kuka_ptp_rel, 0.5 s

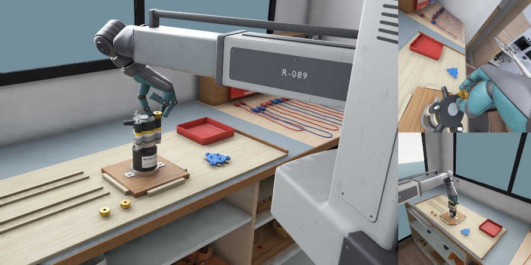R joints -36 89 202 -31 -109 121, 621 291 200, 2 1 -100, -1 -100 -1, 21, tips 15 30 121, 24 63 122, 7 69 123, -8 29 64, -17 31 57. Torso joints 710. Base. Camera -399 533 572, 87 -31 -38, -32 -95 3

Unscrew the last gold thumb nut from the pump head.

PTP_REL {A1 0.49, A2 0.01, A3 9.0, A4 1.68, A5 -2.27, A6 4.17}
GRIP(22.0)
SET_thumb({thumb_x -0.5, thumb_y -0.4, thumb_z 1.2})
SET_index({index_x 0.1, index_y 1.8, index_z 1.0})
SET_middle({middle_x -1.0, middle_y -3.2, middle_z 0.0})
SET_ring({ring_x -1.1, ring_y 2.9, ring_z 15.0})
SET_little({little_x -0.9, little_y 0.9, little_z 13.9})
